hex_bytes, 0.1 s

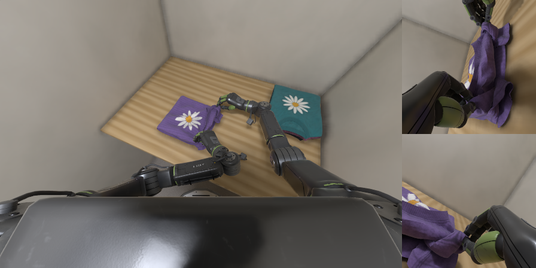R 108 578 513, -63 73 28, -61 -68 39, 0, tips 17 46 121, 21 61 126, 4 56 125, -13 51 122, -27 54 109. L 0 578 291, -54 80 24, 8 34 -94, 0, tips 18 -51 120, 20 -63 127, 3 -51 123, -13 -50 122, -28 -52 110. Base. Head 0 60. Camera 647, 0 87 50, 100 0 0

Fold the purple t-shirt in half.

7FC7F1809800800800FFF80080080080080080080080080080080080080080080080980D80A800800800FFF800800800800800800800800800800800800800800800800800800800800
